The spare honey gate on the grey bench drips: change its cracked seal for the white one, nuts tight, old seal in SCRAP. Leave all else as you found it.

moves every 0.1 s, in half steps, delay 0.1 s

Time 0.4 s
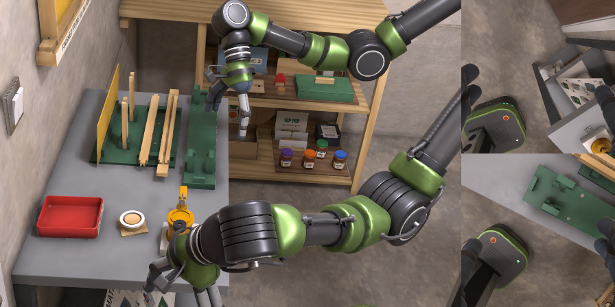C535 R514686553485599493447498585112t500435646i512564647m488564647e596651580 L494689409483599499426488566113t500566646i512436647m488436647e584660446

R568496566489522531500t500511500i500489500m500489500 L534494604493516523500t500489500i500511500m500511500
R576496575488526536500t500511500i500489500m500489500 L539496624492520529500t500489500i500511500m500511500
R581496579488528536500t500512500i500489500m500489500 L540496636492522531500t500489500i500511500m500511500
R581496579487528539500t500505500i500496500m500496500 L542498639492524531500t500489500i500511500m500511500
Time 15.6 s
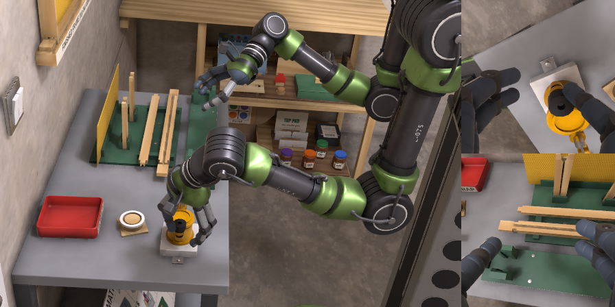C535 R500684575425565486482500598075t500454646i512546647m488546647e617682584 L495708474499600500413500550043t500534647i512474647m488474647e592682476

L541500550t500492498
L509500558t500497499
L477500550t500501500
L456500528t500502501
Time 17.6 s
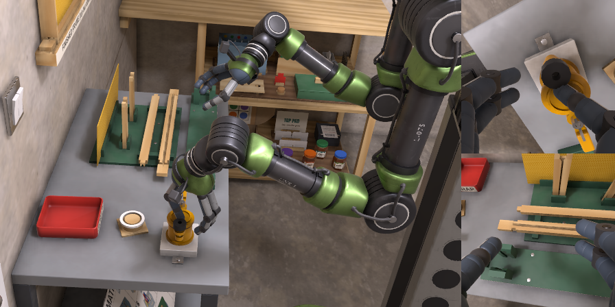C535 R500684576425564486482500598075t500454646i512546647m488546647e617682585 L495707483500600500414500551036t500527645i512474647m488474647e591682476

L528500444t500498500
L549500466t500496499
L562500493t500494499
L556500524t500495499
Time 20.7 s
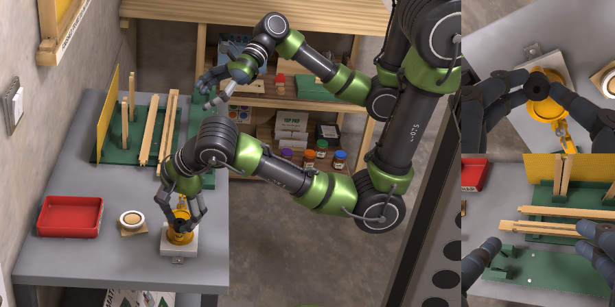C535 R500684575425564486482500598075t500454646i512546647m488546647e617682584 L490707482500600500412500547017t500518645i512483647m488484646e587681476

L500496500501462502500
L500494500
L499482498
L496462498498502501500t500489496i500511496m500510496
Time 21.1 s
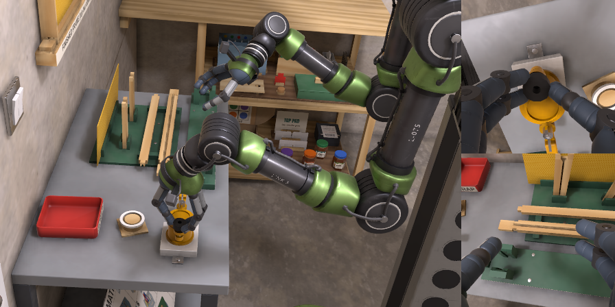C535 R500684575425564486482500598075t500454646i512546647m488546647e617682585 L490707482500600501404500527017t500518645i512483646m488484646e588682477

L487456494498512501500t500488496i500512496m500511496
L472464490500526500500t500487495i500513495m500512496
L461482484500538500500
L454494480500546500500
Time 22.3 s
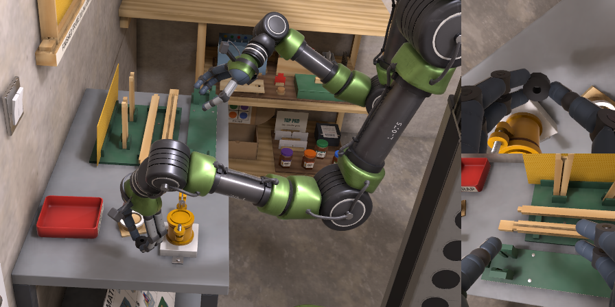C535 R500684575425564486482500598075t500454646i512546647m488546647e617682584 L471717475501600500424500564017t500518645i512484646m488485646e569678473

L500548500
L503526501
hold
hold
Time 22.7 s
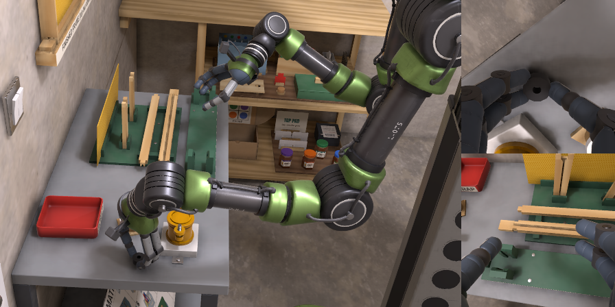C535 R500684575425564486482500598075t500454646i512546647m488546647e617682584 L470727475500600500423500564017t500518645i512484646m488485646e569678473

hold
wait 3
Lt500493498i500507498m500506498
Lt500501500i500501500m500501500
Lt500502500i500498500m500498500
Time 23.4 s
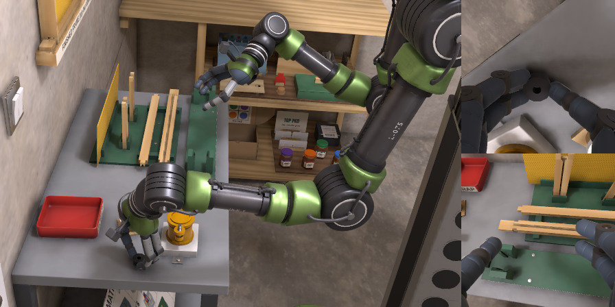C535 R500684575425564486482500598075t500454646i512546647m488546647e617682584 L470727475500600500423500564017t500518645i512484646m488484646e569678474

Lt500502500i500497500m500497500
Lt500503500i500496500m500496500
Lt500504500i500494500m500493500
Lt500504500
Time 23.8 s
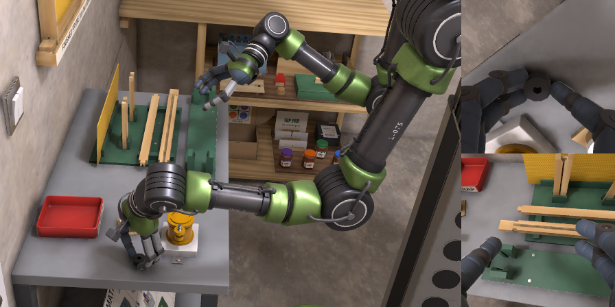C535 R500684575425564486482500598075t500454646i512546647m488546647e617682584 L470727475500600500423500564023t500521645i512481646m488482646e569678474

L502498499t500502500
hold
hold
L503484501
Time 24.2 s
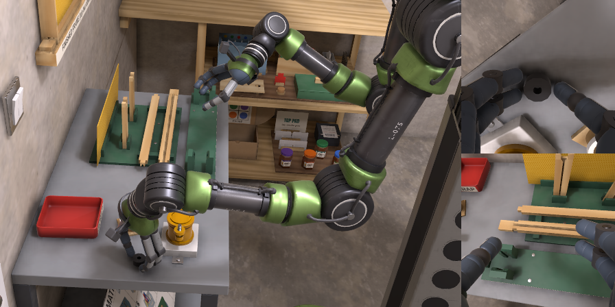C535 R500684575425564486482500598075t500454646i512546647m488546647e617682584 L470727475500600500423500564031t500525645i512476647m488476646e569678474

L503458501
L504422502500502500500
L505390504500504500500
L516382514500512500500
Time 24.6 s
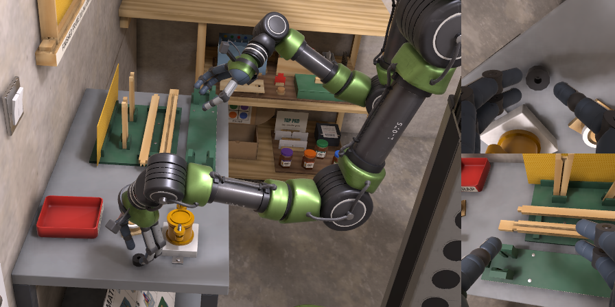C535 R500684575425564486482500598075t500454646i512546647m488546647e617682584 L471719475500600500424500565031t500525645i512476647m488476646e569678473

L534396531500526500500
L551428546500540500500
L561458554500548500500
L563480557500550500500
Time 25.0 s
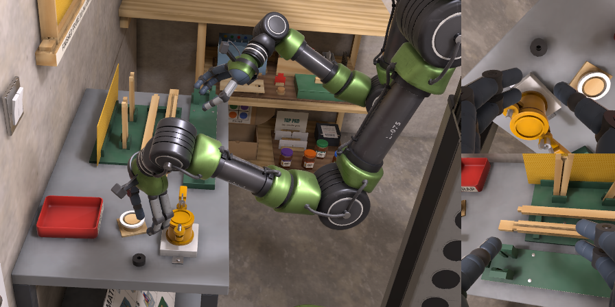C535 R500684575425564486482500598075t500454646i512546647m488546647e617682584 L476704480499600500434500576031t500525645i512476647m488476646e568678474

L564490559502550499500
L564494559501550497500
L564492559501550497500
L562498555500548500500
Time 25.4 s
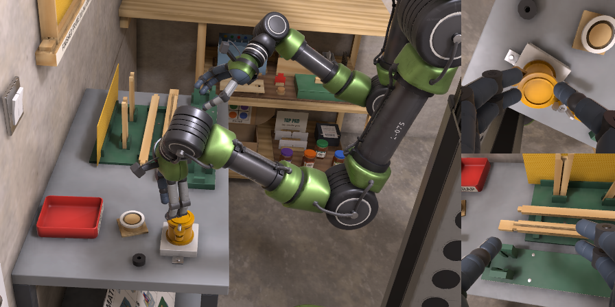C535 R500684575425564486482500598075t500454646i512546647m488546647e617682584 L486702489500600500459500591031t500525645i512476647m488476646e573679476

L556508550500544500500
L543524537502532499500
L527538523502520499500
L511540510
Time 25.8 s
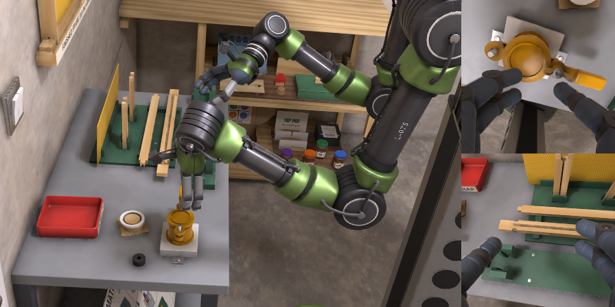C535 R500684575425564486482500598075t500454646i512546647m488546647e617682584 L495703497500600500481500598031t500525645i512476647m488476646e578680477

hold
L502512499500500500500
L502502499
hold
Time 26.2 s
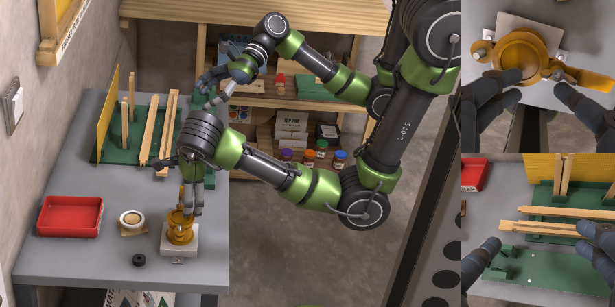C535 R500684575425564486482500598075t500454646i512546647m488546647e617682584 L495708498500600500483500599031t500525645i512476647m488476646e580681477

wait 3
L496498505
L492498510
L487498513
L488498510
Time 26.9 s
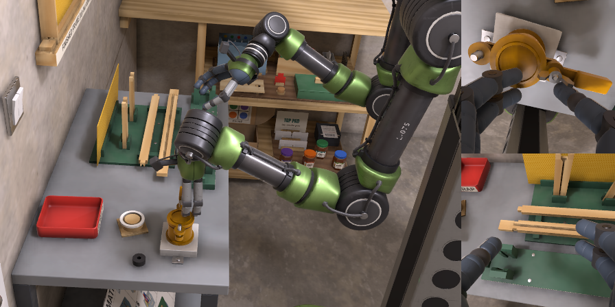C535 R500684575425564486482500598075t500454646i512546647m488546647e617682584 L494708499500600500483500599031t500524645i512476647m488476646e579681477

L487498506t500502501
L483498504
L479498501t500505501
L476496499
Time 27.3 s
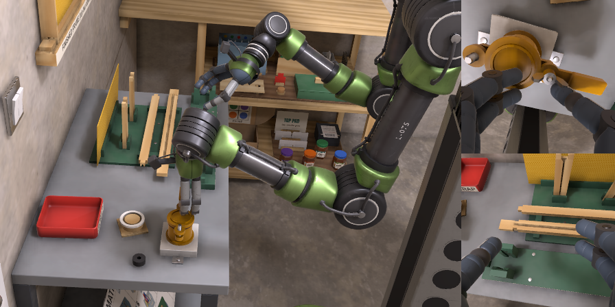C535 R501684575425564486482500598075t500454646i512546647m488546647e617682584 L494708500501600500484500599028t500521645i512476647m488476646e577680477

L473494496t500507501
L472492494499494503500t500507502
L474492488499480503500t500507502
L486496483500466500500
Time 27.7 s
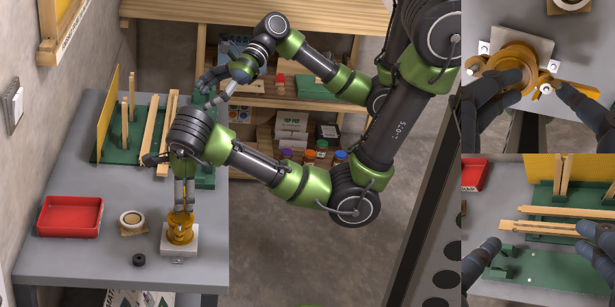C535 R500684575425564486482500598075t500454646i512546647m488546647e617682585 L490707499500600500483500599035t500528646i512476647m488476646e575680477

L499496469500456500500t500501500
L516496459500452500500t500498499
L535498461500456500500t500495499
L548498471500462500500t500493499
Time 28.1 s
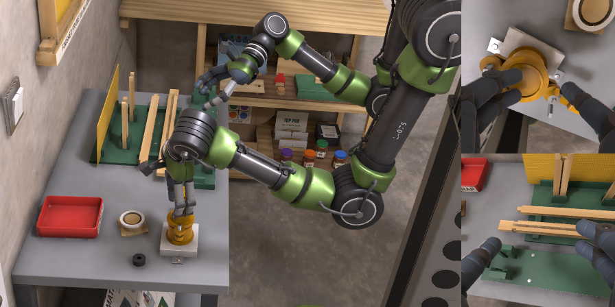C535 R500684575425564486482500598075t500454646i512546647m488546647e617682584 L489707495500600500460500592039t500532647i512476647m488476646e577680477

L555498493500474500500t500492499
L553498516t500492498
L540500536t500493498
L520500549t500495499
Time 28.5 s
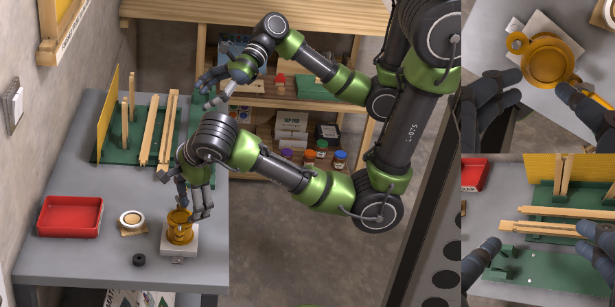C535 R500684575425564486482500598075t500454646i512546647m488546647e617682584 L497707493500600500447500585031t500524645i512476647m488476646e586681477

L494500549t500499500
L471500540
L455500519t500504501
L452500495t500506501
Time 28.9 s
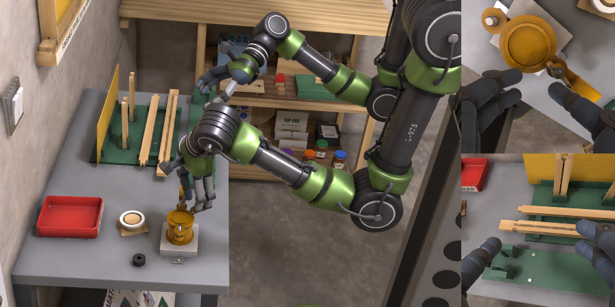C535 R500684575425564486482500598075t500454646i512546647m488546647e617682584 L496707500500600500447500585026t500519644i512476647m488476646e586681477

L462498470t500507501
L480496454t500506501
L505498449t500503501
L529498456
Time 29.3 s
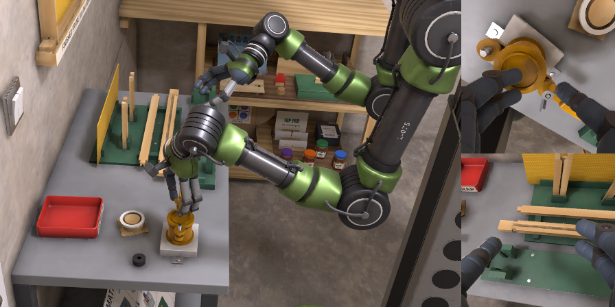C535 R500684575425564486482500598075t500454646i512546647m488546647e617682585 L490707496500600500447500585034t500527645i512476647m488476646e580681477

L546498475
L553498497t500497500
L546498523t500495499
L533498543t500495499
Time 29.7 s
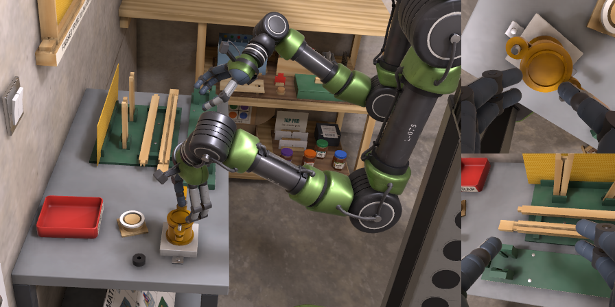C535 R500684575425564486482500598075t500454646i512546647m488546647e617682584 L496707492500600500447500585036t500529646i512476647m488476646e585681477

L507498552t500496499
L485498550t500499500
L464500533
L453500511t500503501
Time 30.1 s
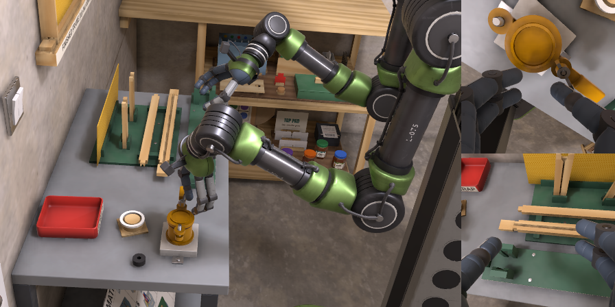C535 R500684575425564486482500598075t500454646i512546647m488546647e617682584 L497706500500600500447500585028t500521645i512476647m488476646e587681477

L454500484t500504501
L467498464t500505501
L492498450
L515498450t500502500
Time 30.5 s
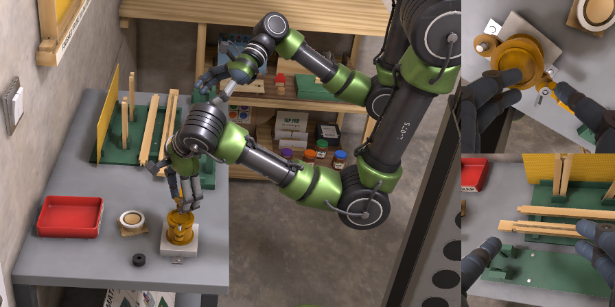C535 R500684575425564486482500598075t500454646i512546647m488546647e617682585 L490707498500600500447500585033t500526646i512476647m488476646e580681478

L537498465
L549498483t500498499
L551498510t500496499
L544498531t500494499
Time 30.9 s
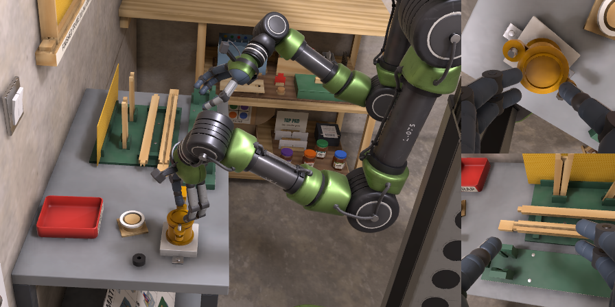C535 R500684575425564486482500598075t500454646i512546647m488546647e617682584 L494706492500600500447500585036t500529646i512476647m488476646e584681477

L523498547
L500498552t500497500
L475500542
L457500525t500502501
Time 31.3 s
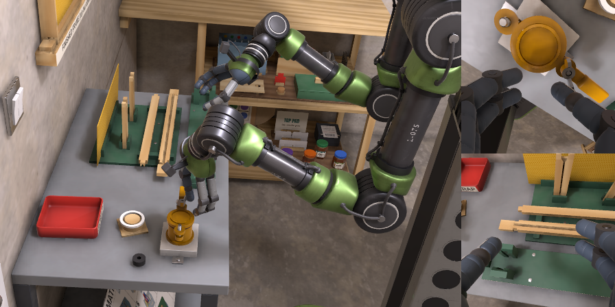C535 R500684575425564486482500598075t500454646i512546647m488546647e617682584 L498706499500600500447500585028t500521645i512476647m488476646e588682477

L456500502t500504501
L463498486
L479498478
L490498478t500501500
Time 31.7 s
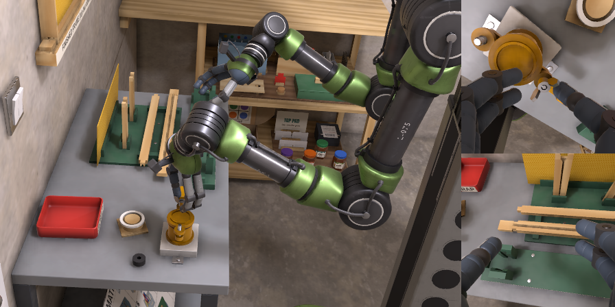C535 R500684575425564486482500598075t500454646i512546647m488546647e617682585 L491706499500600500447500585031t500524645i512476647m488476646e581681478

L498498482
hold
L503498501
L504500514
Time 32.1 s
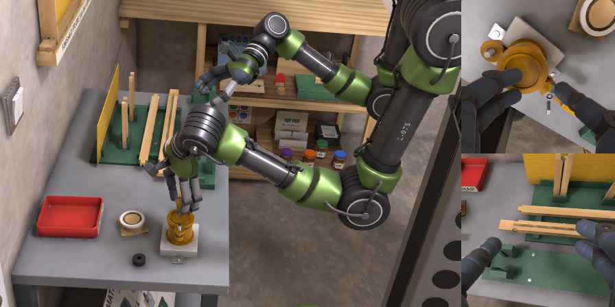C535 R500684575425564486482500598075t500454646i512546647m488546647e617682584 L490706497500600500447500585032t500525645i512476647m488476646e580681477

L506506527
L507512536
L505512530
hold
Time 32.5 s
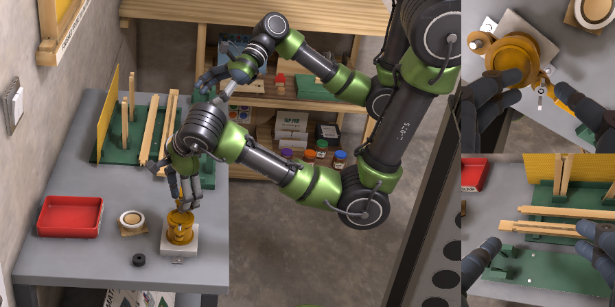C535 R500684575425564486482500598075t500454646i512546647m488546647e617682584 L490707501500600500447500585032t500525645i512476647m488476646e580681478

hold
hold
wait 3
L504500500t500495500i500505500m500505500
L503500498498500501500
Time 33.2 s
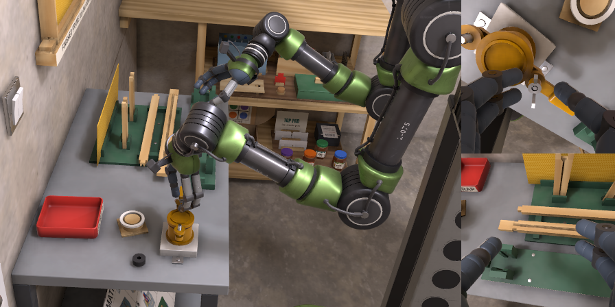C535 R500684575425564486482500598075t500454646i512546647m488546647e617682584 L490708502500600500447500585032t500525645i512476647m488476646e581681478

Lt500495500
Lt500495500i500505500m500505500
Lt500495500i500505500m500505500
Lt500495500i500505500m500505500
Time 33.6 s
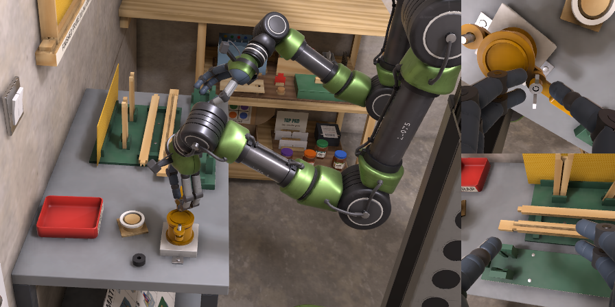C535 R500684575425564486482500598075t500454646i512546647m488546647e617682584 L490708502500600500447500585021t500519645i512481647m488481646e581681478

Lt500495500i500505500m500505500
Lt500495500i500505500m500505500
Lt500495500i500505500m500505500
Lt500495500i500505500m500505500
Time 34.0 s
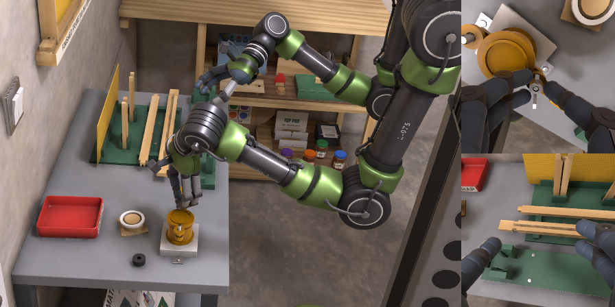C535 R500684575425564486482500598075t500454646i512546647m488546647e617682584 L490708502500600499447500585010t500513645i512487647m488487647e581681478

Lt500500499i500505500m500505500
Lt500497499i500502499m500502499
L503500501t500492496i500505497m500505497
Lt500486494i500508496m500508496
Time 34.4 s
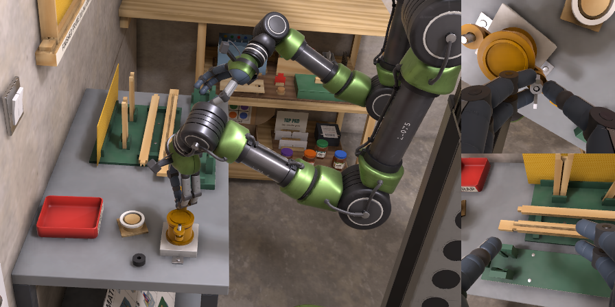C535 R500684575425564486482500598075t500454646i512546647m488546647e617682584 L490708502500600499447500585006t500513646i512490647m488490647e581681478

Lt500486494i500509496m500509496
L502498499500498500500
L502498499500480500500t500488495
L502498499500458500500
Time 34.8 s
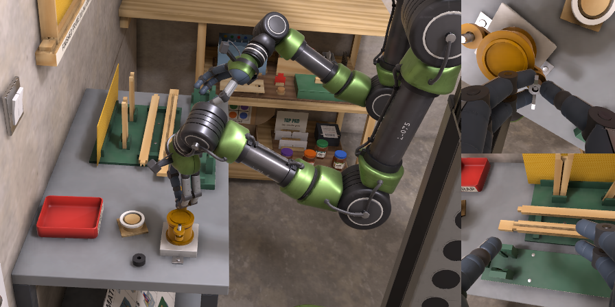C535 R500684575425564486482500598075t500454646i512546647m488546647e617682584 L490708502500600499447500585003t500510645i512490646m488490646e581681478

L502498499501440502500
L502498499501432502500
L502498499501432502500
L502496499500436500500
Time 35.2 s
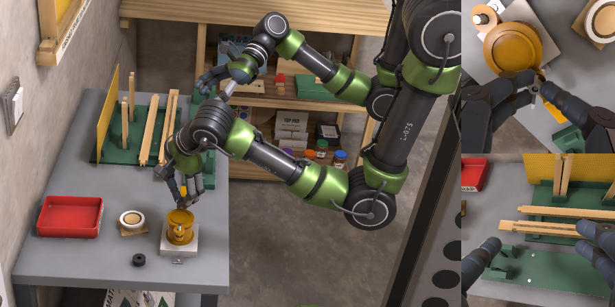C535 R500684575425564486482500598075t500454646i512546647m488546647e617682584 L490708502500600500422500563003t500510645i512490646m488490646e584681478

L502494499500454500500
L501488497
L496472493
L482456487498504501500
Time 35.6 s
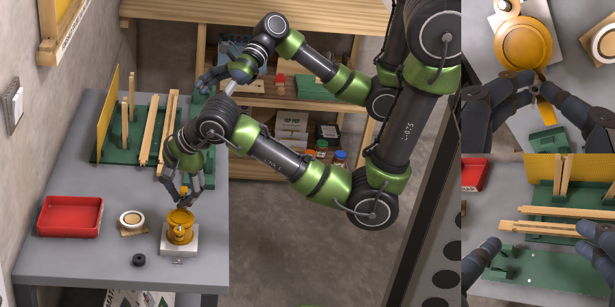C535 R500684575425564486482500598075t500454646i512546647m488546647e617682584 L490707502500600500409500542003t500510645i512490646m488490646e586681478

L452460466497514499500
L419476445498524497500
L393492426497530495500
L382502419497532495500
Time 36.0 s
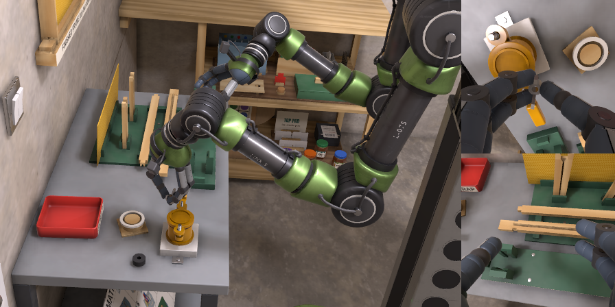C535 R500684575425564486482500598075t500454646i512546647m488546647e617682584 L482702496501600499413501549003t500510645i512490646m488490646e578680479

L384520420498530497500
L391540423499526498500
L404566431
L416586440498510501500
